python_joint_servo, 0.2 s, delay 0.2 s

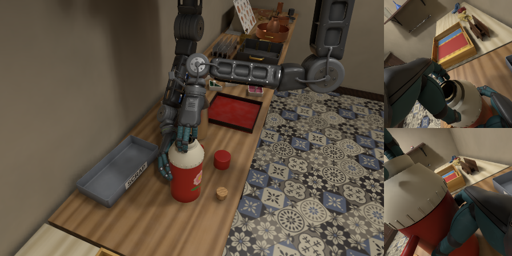R joints 2 -6 -22 41 124 -30 -72, 385 81 109, -2 88 -47, 100 3 1, 96, tips 15 -13 122, 21 103 125, 4 101 126, -13 97 123. L joints 1 17 -51 105 -26 -91 87, 379 95 250, 1 0 -100, -80 -60 -1, 77, tips 15 -3 124, 24 -94 125, 7 -95 125, -10 -41 63. Torso joints 722. Base. Camera 815 550 802, -55 -55 -63, -72 70 3
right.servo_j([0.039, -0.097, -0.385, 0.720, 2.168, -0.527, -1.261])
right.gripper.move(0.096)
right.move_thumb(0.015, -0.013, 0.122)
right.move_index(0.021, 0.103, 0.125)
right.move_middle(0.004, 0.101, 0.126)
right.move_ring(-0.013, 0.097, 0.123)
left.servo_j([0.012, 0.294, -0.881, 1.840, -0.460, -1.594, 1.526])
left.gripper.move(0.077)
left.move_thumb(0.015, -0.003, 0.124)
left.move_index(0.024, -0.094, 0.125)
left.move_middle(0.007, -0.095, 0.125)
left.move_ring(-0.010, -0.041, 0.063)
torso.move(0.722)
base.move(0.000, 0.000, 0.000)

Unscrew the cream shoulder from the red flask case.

right.servo_j([0.037, -0.095, -0.390, 0.727, 2.165, -0.521, -1.254])
right.gripper.move(0.086)
right.move_thumb(0.014, 0.032, 0.123)
right.move_index(0.021, 0.075, 0.129)
right.move_middle(0.004, 0.078, 0.125)
right.move_ring(-0.012, 0.089, 0.123)
left.servo_j([0.154, 0.694, -1.033, 1.982, -0.040, -1.004, 0.930])
left.gripper.move(0.069)
left.move_thumb(0.015, -0.004, 0.124)
left.move_index(0.024, -0.088, 0.125)
left.move_middle(0.006, -0.090, 0.125)
left.move_ring(-0.010, -0.040, 0.065)
base.move(0.000, 0.000, -0.001)
